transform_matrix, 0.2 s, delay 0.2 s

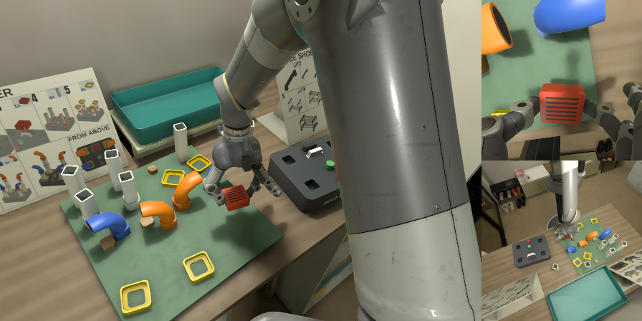R 484 239 104, -11 -7 -99, 53 -85 0, 54, tips 0 -40 175, 30 95 176, 0 38 178, -30 103 173. Camera -29 191 706, 73 6 -69, 16 -98 8
matrix: 0.843 0.526 -0.112 0.484 0.522 -0.850 -0.072 0.239 -0.133 0.002 -0.991 0.104; gripper: 0.054; thumb: 0.000 -0.040 0.175; index: 0.030 0.095 0.176; middle: 0.000 0.038 0.178; ring: -0.030 0.103 0.173

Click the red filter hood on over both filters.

matrix: 0.825 0.554 -0.117 0.561 0.548 -0.833 -0.075 0.179 -0.138 -0.002 -0.990 0.125; gripper: 0.040; thumb: 0.000 -0.032 0.174; index: 0.030 0.095 0.177; middle: 0.000 0.024 0.175; ring: -0.030 0.108 0.170
